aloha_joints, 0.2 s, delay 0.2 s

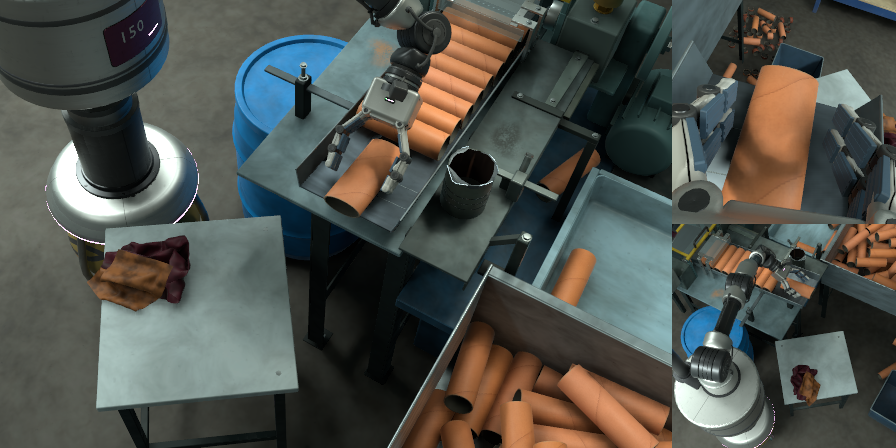R joints -16 91 36 -54 79 -53, 650 -32 842, 4 -82 -57, -100 -5 1, 91. Torso joints 112. Camera 993 -783 1870, -26 51 -82, 86 51 4
[-0.285, 1.580, 0.636, -0.946, 1.381, -0.922, 0.76, 0.112]

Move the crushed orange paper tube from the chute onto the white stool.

[-0.278, 1.595, 0.627, -0.952, 1.370, -0.920, 0.76, 0.112]
